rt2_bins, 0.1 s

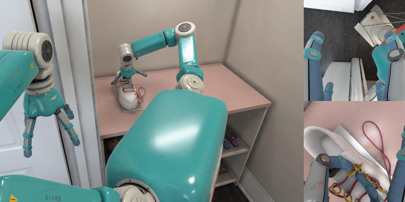R 436 -508 103, 13 -38 -92, -63 69 -37, 12, tips 0 -13 111, 95 0 109, 0 12 110, -91 0 113. L 282 191 353, -1 0 -100, 0 -100 0, 126, tips 0 73 123, 73 0 123, 0 -73 123, -73 0 123. Base. Camera -97 507 761, 30 -77 -57, -92 -39 5

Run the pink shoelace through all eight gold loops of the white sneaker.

0 127 129 133 132 125 130 223 128 128 128 128 128 128 128 128 128 128 128 128 128 128 128 128 128 128 0 128 128 128 128 128 128 128 128 128 128 128 128 128 128 128
